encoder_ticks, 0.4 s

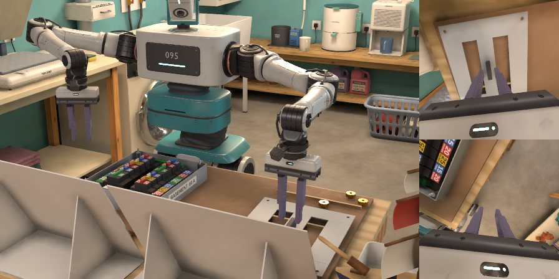R joints 114 58 -112 128 -81 81 -139, 353 -228 112, 0 0 -100, 44 -90 0, 36. L joints 79 67 -77 66 -95 90 -1, 490 545 68, 0 0 -100, 1 -100 0, 32. Torso joints 345. Base. Camera 1746 979 749, -83 -44 -34, -46 89 -1
3340,2706,770,3502,1123,2967,464,36,2943,2805,1172,2795,966,3075,2039,32,345,0,0,2048

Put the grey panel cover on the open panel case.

3340,2706,770,3502,1123,2967,464,36,2930,2776,1163,2749,965,3080,2023,32,345,0,0,2048
